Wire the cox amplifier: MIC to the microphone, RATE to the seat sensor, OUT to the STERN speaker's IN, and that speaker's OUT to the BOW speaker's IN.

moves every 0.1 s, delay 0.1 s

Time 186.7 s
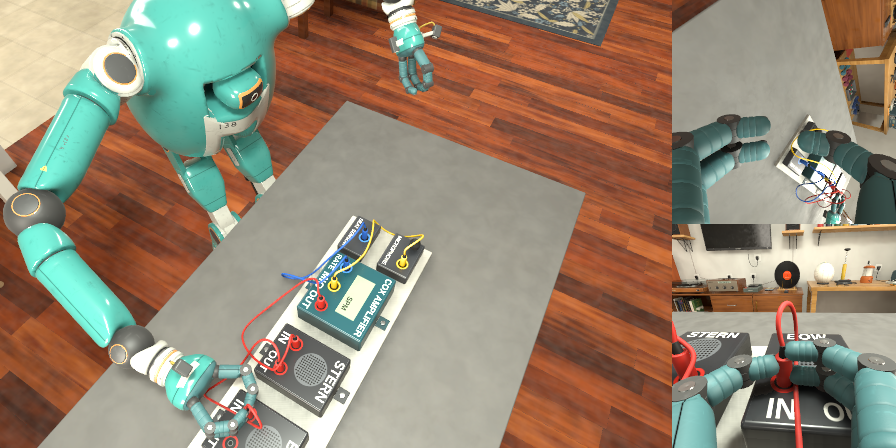C554 R471695295590509457457497410005t500488628i512508630m488511630e370666371 L553666460532572439521432430021t500520630i512481631m488481631e541622570

R498524500
R498526500
R498528500
R501503497500500500500 L501501497
hold
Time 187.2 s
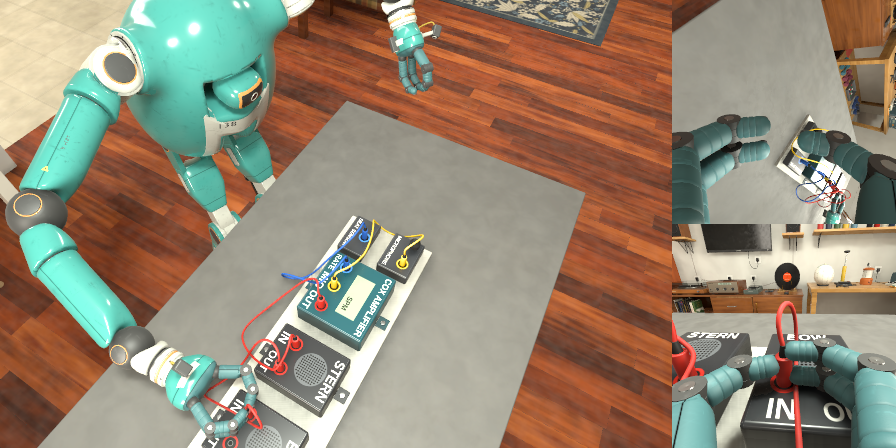C554 R471695295590508457457496410005t500488628i512508630m488511630e370666371 L553666461532572439521432430021t500520630i512481631m488481631e541622570

R500503498
hold
R500503498
hold
R500502498
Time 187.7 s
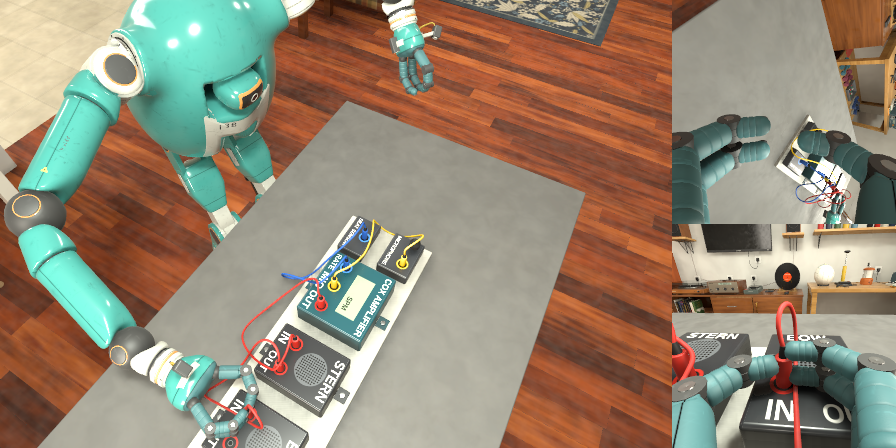C554 R471695295590508457457497410005t500488628i512508630m488511630e370666371 L553666460532572439521432430021t500520630i512481631m488481631e541622570

R500500498
R500499498
hold
R500498498
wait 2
R500500499t500521485i500482489m500481489
R500500500t500512492i500492494m500490494
R498500501t500498499i500505499m500502499
R496499502t500493501i500510501m500508501
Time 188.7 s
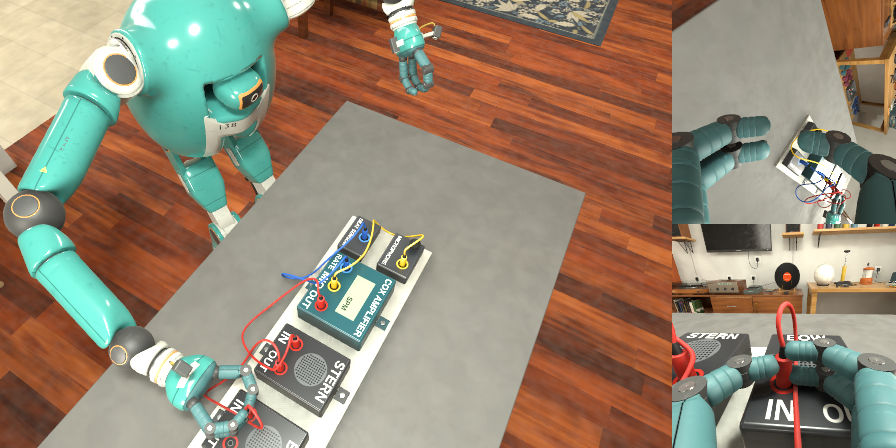C554 R471695295590508457457497410005t500488628i512509630m488511630e369666371 L553666460532573439521432430021t500520630i512481631m488481631e541622570

R492496504t500492501i500510500m500508500
R486494507t500493501i500507501
R477490512t500497500m500502500
R467485516501500501500
R461477519502502503500t500501500
